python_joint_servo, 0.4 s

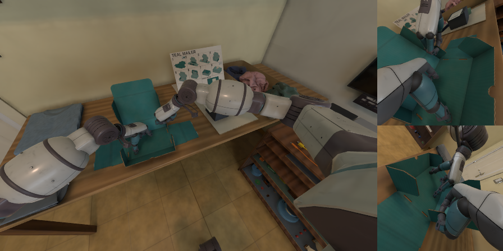R joints 84 51 -66 110 74 -50 -43, 712 -117 65, 39 -2 -92, 6 100 0, 0, tips 24 47 132, 28 65 136, 9 54 80. L joints 81 43 -69 113 53 -59 17, 661 28 19, 0 -1 -100, -66 75 0, 75, tips 20 8 153, 22 -119 156, 9 -55 82. Torso joints 403. Base. Camera 214 -33 591, 60 -27 -75, -42 -91 0
right.servo_j([1.472, 0.895, -1.149, 1.919, 1.284, -0.879, -0.749])
right.gripper.move(0.000)
right.move_thumb(0.024, 0.047, 0.132)
right.move_index(0.028, 0.065, 0.136)
right.move_middle(0.009, 0.054, 0.080)
left.servo_j([1.421, 0.747, -1.198, 1.968, 0.919, -1.021, 0.299])
left.gripper.move(0.075)
left.move_thumb(0.020, 0.008, 0.153)
left.move_index(0.022, -0.119, 0.156)
left.move_middle(0.009, -0.055, 0.082)
torso.move(0.403)
base.move(0.000, 0.000, 0.000)

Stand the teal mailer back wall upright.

right.servo_j([1.389, 0.940, -1.162, 2.015, 1.092, -0.771, -0.690])
right.move_thumb(0.026, 0.059, 0.125)
right.move_index(0.031, 0.051, 0.127)
right.move_middle(0.009, 0.055, 0.079)
left.servo_j([1.412, 0.784, -1.195, 2.042, 0.835, -1.013, 0.351])
left.gripper.move(0.064)
left.move_thumb(0.021, -0.001, 0.155)
left.move_index(0.021, -0.114, 0.156)
left.move_middle(0.009, -0.056, 0.079)
torso.move(0.402)
